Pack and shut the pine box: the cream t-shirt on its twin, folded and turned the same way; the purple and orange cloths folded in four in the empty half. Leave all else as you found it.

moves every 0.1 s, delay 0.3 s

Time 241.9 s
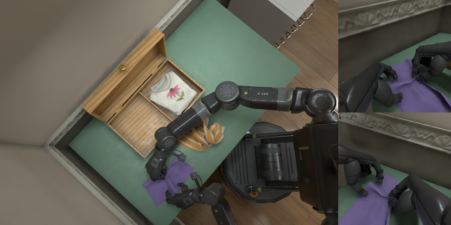C580 R494828234522590462436484425000t518536625i525550626m505552623r490540559l479540553e560783316 L508827220469591527578508562042t515482624i524425625m506425625r491460566l479461560e581792154

Rr500501499l500501499 L502504504
L501504501
Rr499501499 L501504500
Rr500502499 L500504500499500500500t499501500
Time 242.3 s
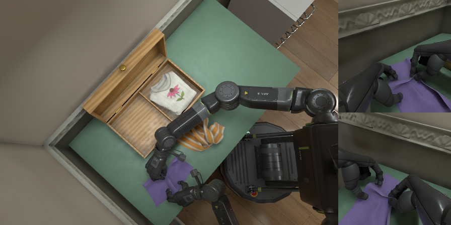C580 R494828234522590462436484425000t518536625i525550626m505552623r490541557l478541551e560783316 L508828222467591526576509565042t515481624i524425625m506425625r491460566l479461560e581794156

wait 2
Li500501500
Lt499496500i500505500m500504500
L501504501499499501500
Li500505500m500504500
L501504500498500502500t499497500i500505500m500504500
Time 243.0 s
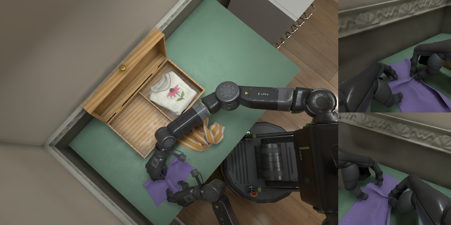C580 R494828234522590462436484425000t518536625i525550626m505552623r490543556l478542551e560783316 L508828222467591526576509565041t516481624i524425625m506425625r491460566l479461560e581794156

Lt499497500i500505500m500504500
L500504499498500501500i500505500m500504500
L500504499498499501500t498497500i500505500m500504500
Lt498497500i500505500m500504500
